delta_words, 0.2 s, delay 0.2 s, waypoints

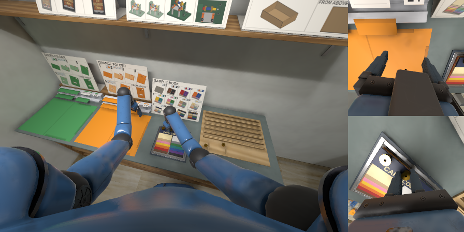R -26 784 436, 0 100 0, 77 0 63, 25. L -305 721 550, 1 100 8, 91 2 -41, 94. Base. Camera 833, 0 81 58, 100 0 0

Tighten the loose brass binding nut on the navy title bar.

R up 1 ccw 33 open 9 L right 0 ccw 1 B500500500
